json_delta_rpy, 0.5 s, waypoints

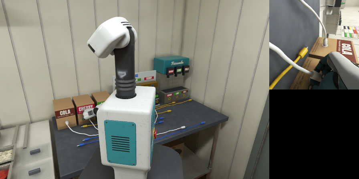R 479 -633 46, 51 -60 -62, 76 65 -1, 0, tips 19 40 106, 20 50 107, 6 46 61, -10 44 55, -22 42 51. Base. Camera -130 497 753, 18 -92 -35, -98 -19 0

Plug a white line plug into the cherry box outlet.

{"arm": {"position": {"x": 1.7, "y": -4.3, "z": -0.2}, "rotation": {"roll": -3.8, "pitch": -2.6, "yaw": -0.5}, "thumb": {"thumb_x": 1.2, "thumb_y": 16.6, "thumb_z": -10.9}, "index": {"index_x": 3.0, "index_y": -13.5, "index_z": -10.2}, "middle": {"middle_x": 0.0, "middle_y": -1.2, "middle_z": 2.1}, "ring": {"ring_x": -0.2, "ring_y": -0.5, "ring_z": 0.5}, "little": {"little_x": 0.4, "little_y": -0.1, "little_z": 0.4}}, "base": {"forward": 0.1, "left": -0.1, "turn_left": 0.0}}
